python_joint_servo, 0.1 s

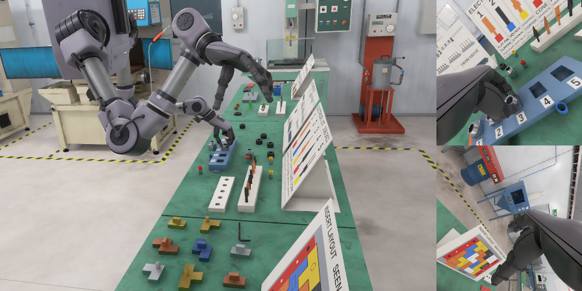R joints 25 32 122 -7 -104 -2, 483 -506 468, 2 -57 -82, 96 -23 19, 96, tips 15 -12 123, 26 105 124, 5 106 125, -16 106 122, -40 102 103. L joints -11 2 104 10 -55 -14, 426 260 58, 5 1 -100, -98 20 -5, 15, tips 15 -32 123, 22 -61 125, 5 -62 125, -12 -43 56, -28 -40 51. Torso joints 638. Base. Camera 453 -1246 666, -4 93 -38, 100 1 -6
right.servo_j([0.439, 0.559, 2.129, -0.117, -1.812, -0.027])
right.gripper.move(0.096)
right.move_thumb(0.015, -0.012, 0.123)
right.move_index(0.026, 0.105, 0.124)
right.move_middle(0.005, 0.106, 0.125)
right.move_ring(-0.016, 0.106, 0.122)
right.move_little(-0.040, 0.102, 0.103)
left.servo_j([-0.187, 0.035, 1.823, 0.172, -0.954, -0.242])
left.gripper.move(0.015)
left.move_thumb(0.015, -0.032, 0.123)
left.move_index(0.022, -0.061, 0.125)
left.move_middle(0.005, -0.062, 0.125)
left.move_ring(-0.012, -0.043, 0.056)
left.move_little(-0.028, -0.040, 0.051)
torso.move(0.638)
base.move(0.000, 0.000, 0.000)

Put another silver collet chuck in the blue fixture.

left.servo_j([-0.186, 0.034, 1.819, 0.172, -0.952, -0.243])
left.gripper.move(0.000)
left.move_thumb(0.016, -0.040, 0.120)
left.move_index(0.022, -0.055, 0.123)
left.move_middle(0.005, -0.058, 0.123)
left.move_ring(-0.012, -0.042, 0.056)
left.move_little(-0.027, -0.040, 0.051)
